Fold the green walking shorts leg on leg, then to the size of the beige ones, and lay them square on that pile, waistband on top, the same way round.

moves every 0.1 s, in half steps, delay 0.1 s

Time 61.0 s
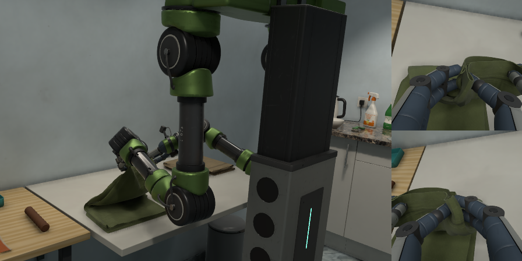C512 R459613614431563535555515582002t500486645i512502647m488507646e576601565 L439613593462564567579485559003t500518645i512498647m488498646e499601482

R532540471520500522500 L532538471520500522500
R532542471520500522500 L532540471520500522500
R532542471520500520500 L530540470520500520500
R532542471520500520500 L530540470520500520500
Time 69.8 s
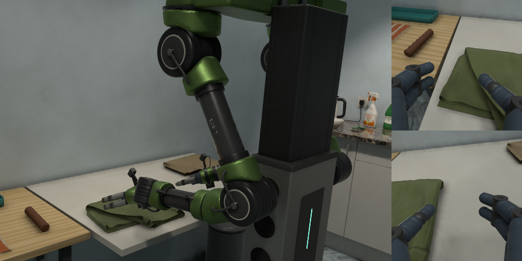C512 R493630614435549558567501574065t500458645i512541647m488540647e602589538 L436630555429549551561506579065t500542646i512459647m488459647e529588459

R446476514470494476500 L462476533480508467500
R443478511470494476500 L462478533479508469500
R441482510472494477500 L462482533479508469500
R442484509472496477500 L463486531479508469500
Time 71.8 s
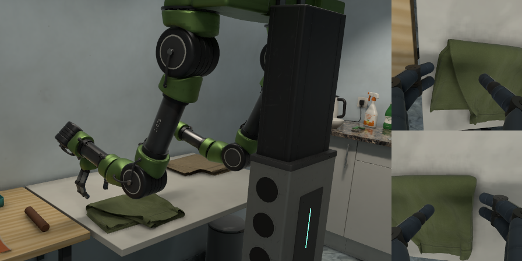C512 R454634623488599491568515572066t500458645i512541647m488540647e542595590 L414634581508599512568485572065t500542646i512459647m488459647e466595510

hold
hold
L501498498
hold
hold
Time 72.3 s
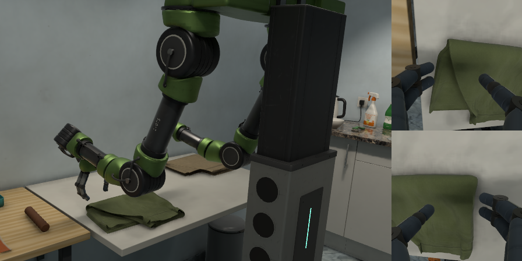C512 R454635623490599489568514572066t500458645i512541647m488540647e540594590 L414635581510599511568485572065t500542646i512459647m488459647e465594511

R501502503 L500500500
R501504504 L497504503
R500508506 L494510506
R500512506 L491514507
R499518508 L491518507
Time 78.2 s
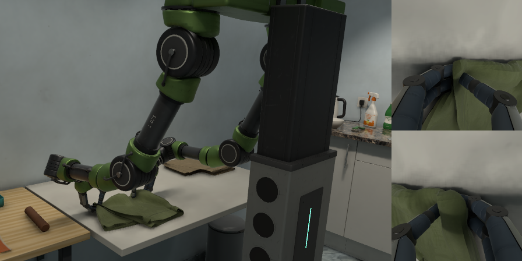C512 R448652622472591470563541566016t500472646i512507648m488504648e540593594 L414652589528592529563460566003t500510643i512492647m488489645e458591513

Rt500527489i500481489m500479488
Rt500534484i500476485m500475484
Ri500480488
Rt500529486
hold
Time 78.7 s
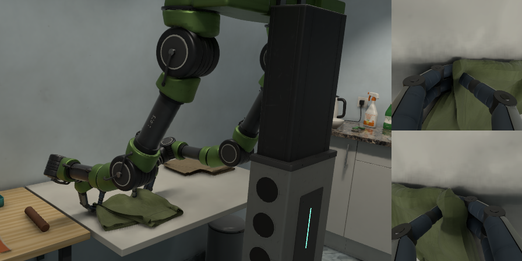C512 R448652622472591470563541566006t500478644i512501645m488500646e540593594 L414652589527592530563460566003t500510643i512492647m488489645e458591513

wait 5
R503494499501500503500 L503494499502500501500
R503488499505500504500 L503488499503500503500
R503478497506500506500 L504478499506500506500
R504472495508500507500 L505470498508500507500
R506462496511500510500 L508464495511500510500
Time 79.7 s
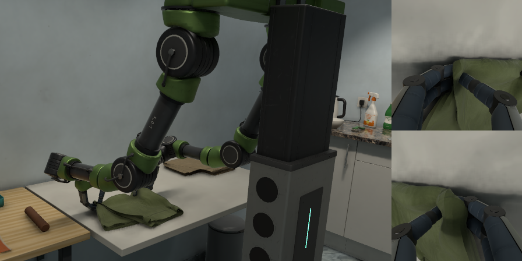C512 R448650622470591473562540567006t500478644i512501644m488500646e541594593 L414650589525591532564460565003t500510643i512492647m488489645e459592512

R506458494512500513500 L506458494512500513500
R507456492513500516500 L509456493514500514500
R510456491513500516500 L507454492513500516500
R510456491513500516500 L510456491513500516500
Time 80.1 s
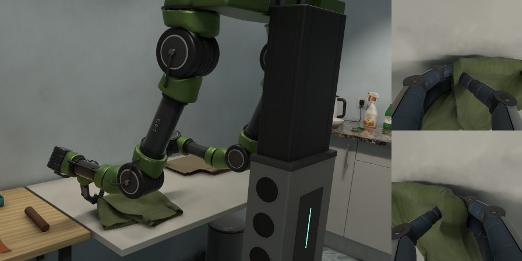C512 R449642621462590481558540571006t500478644i512501644m488500646e547597588 L415641588517590539568460562003t500510643i512492647m488489645e466595507

R510456491513500516500 L510458491513500516500
R512458491513500516500 L512458491516500514500
R512456490513500516500 L512458490516500514500
R513458488513498516500 L513456488514500514500
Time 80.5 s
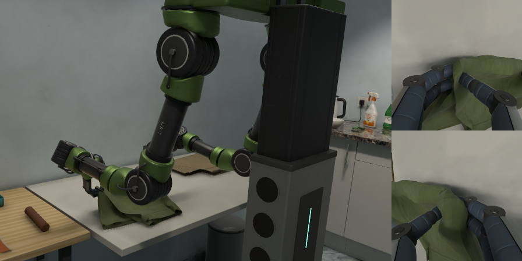C512 R451634619453588489555538574006t500478644i512500644m488500646e553599583 L416634587509587548571461558003t500510643i512492647m488489645e472598503

R513458488513498516500 L513458488513500516500
R513462488512500515500 L515462488512500513500
R513466488510500512500 L515466488512500513500
R510472491509500510500 L512472491509500510500
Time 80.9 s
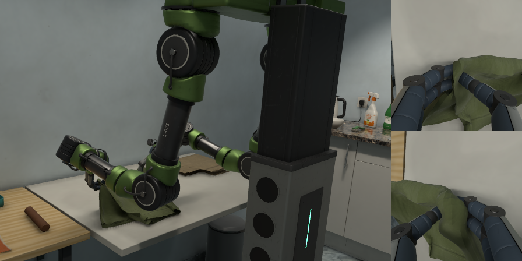C512 R452628618447584495551537577006t500478644i512500644m488500646e556600580 L418628585502584554574463556003t500510643i512492647m488489645e476599500

R509480493508500507500 L509480493508500507500
R506488496
R503494497501500503500
L501498498
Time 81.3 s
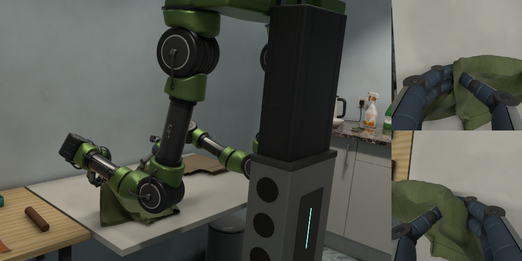C512 R453625617443582498550536579006t500478644i512500644m488500646e560600577 L419625584499582557576463554003t500510643i512492647m488489645e479600498

hold
hold
hold
hold
L503498497
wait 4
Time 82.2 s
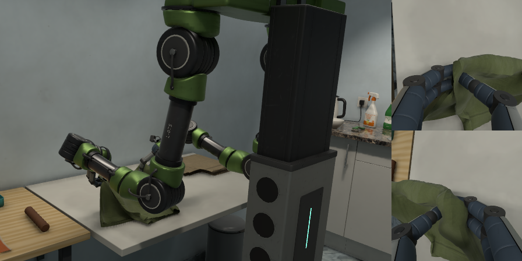C512 R453625617443582498550536579006t500478644i512500644m488500646e560600577 L419625584499582557575463554003t500510643i512492647m488489645e479600498

R505492498501498503500 L503492497501502503500
R506486496503498503500 L506484496503502503500
R509476493504500506500 L509474493504500506500
R512466490506500506500 L512466490506500506500
R516456487507500509500 L516458487508500507500
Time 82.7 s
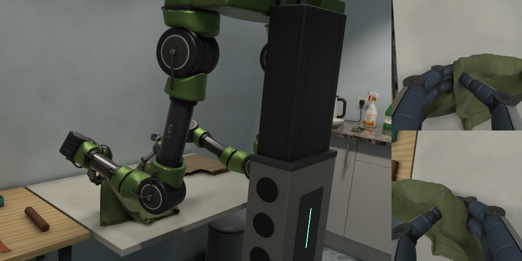C512 R454622616441581500549536579006t500478644i512500644m488500646e561601576 L420622583497581559577464553003t500510643i512492647m488489645e480600497

R516450485509500510500 L516452485509500510500
R516448487511500510500 L516448485511500510500
R516446487511500510500 L516446487511500510500
R515448488509500512500 L515446488511500510500
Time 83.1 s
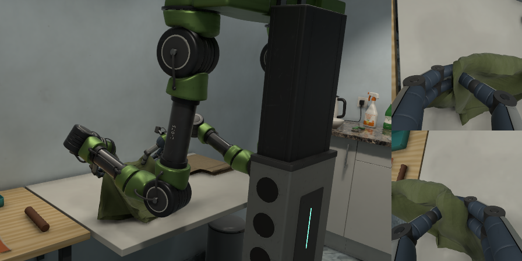C512 R457614614437577504547534582006t500478644i512500644m488500646e564601573 L422613581492577563578466552003t500510643i512492647m488489645e484601495

R513446488509500512500 L515446488509500510500
R513446488507498509500 L512446490507500509500
R513446488508498507500 L512446490508502507500
R512446490506500506500 L512446490508502507500
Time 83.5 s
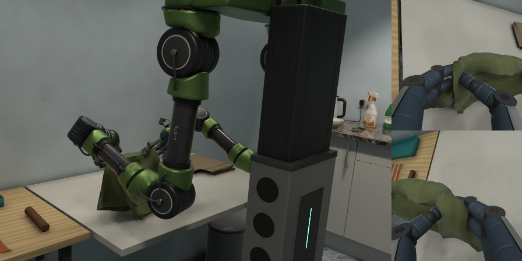C512 R459604612432573508545532583006t500478644i512500644m488500646e567601571 L424604579488573567580468550003t500510643i512492647m488489645e487601493

R512446491506500506500 L510446489508500507500
R510450491506500506500 L510450491506500506500
R509454493506500506500 L509456493504500506500
R506464494504500506500 L508464495
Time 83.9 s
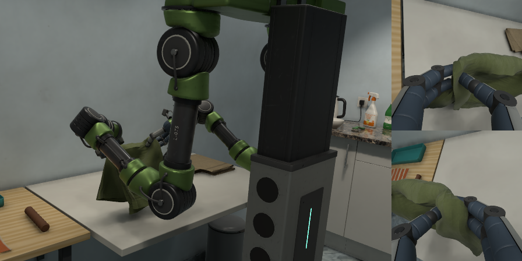C512 R460595610429570511544531585006t500478644i512500644m488500646e567601571 L426595578485569571582469548002t500510643i512492647m488489645e487601492

R506474496 L506474496503500503500
R503484497 L503484497
hold
hold
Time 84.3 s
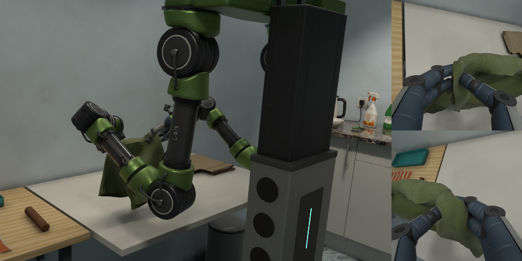C512 R461591610428568512543530585006t500478644i512500644m488500646e567601571 L426591577484568572582470548002t500510643i512492647m488489645e487601493

hold
hold
hold
hold
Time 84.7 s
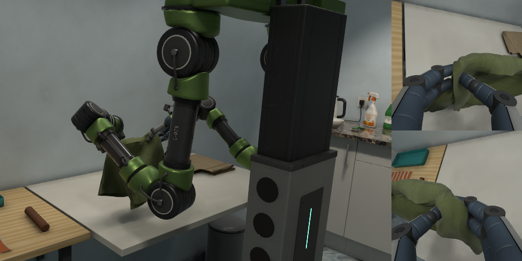C512 R461591610428568512543530585006t500478644i512500644m488500646e567601571 L426591577484568572582470548002t500510643i512492647m488489645e487601493

hold
hold
hold
hold
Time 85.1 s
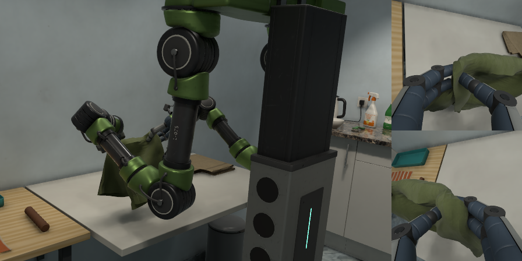C512 R461591610428568512543530585006t500478644i512500644m488500646e567601571 L426591577484568572582470548002t500510643i512492647m488489645e487601493

hold
hold
hold
hold
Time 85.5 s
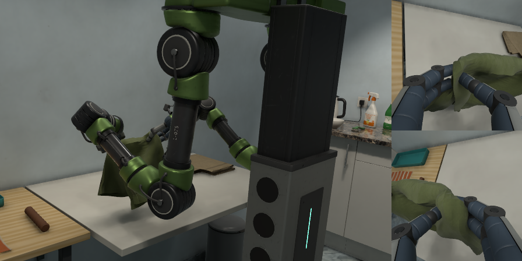C512 R461591610428568512543530585006t500478644i512500644m488500646e567601571 L426591577484568572582470548002t500510643i512492647m488489645e487601493

hold
hold
hold
hold
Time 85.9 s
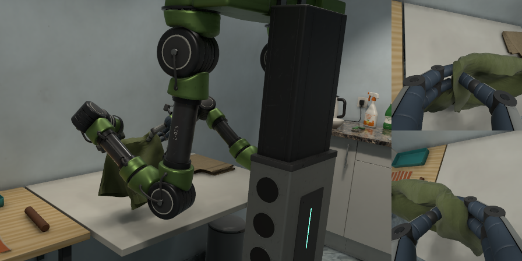C512 R461591610428568512543530585006t500478644i512500644m488500646e567601571 L426591577484568572582470548002t500510643i512492647m488489645e487601493

hold
hold
hold
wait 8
B500497500
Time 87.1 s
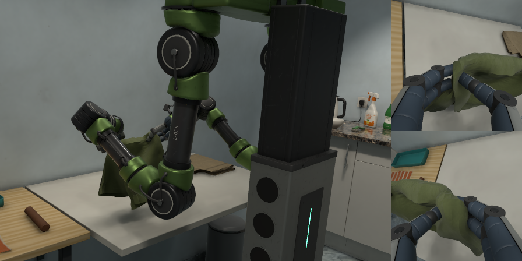C512 R461591610428568512543530585006t500478644i512500644m488500646e567601571 L426591577484568572582470548002t500510643i512492647m488489645e487601493

B501491501
B501484501
B502477502
B503471502
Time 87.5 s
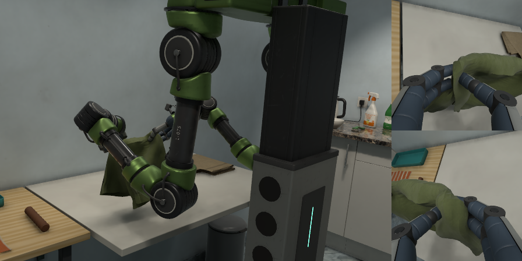C512 R463591613428568512543530585006t500478644i512500644m488500646e569601574 L429591580484568572582469548002t500510643i512492647m488489645e489601495

B504464503
B504458503
B504453504
B504448504
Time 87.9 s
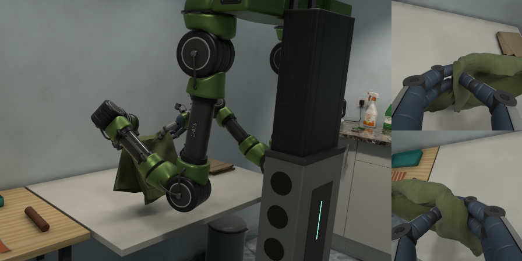C512 R472591625428568512542530585006t500478644i512500644m488500646e578601586 L438591592483568571582469549002t500510643i512492647m488489645e498601507

B505443505
B506439505
B506436505
B506432505
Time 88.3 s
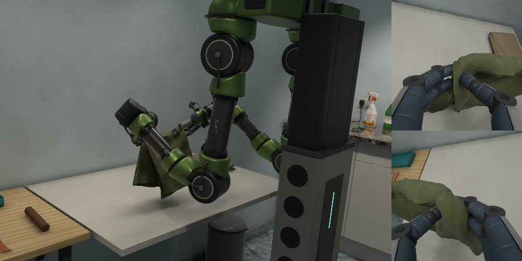C512 R486591644428568511541530586006t500478644i512500644m488500646e591601605 L453591610482568571581469550002t500510643i512492647m488489645e513601525

B507430505
B507428506
B507427506
B507426506
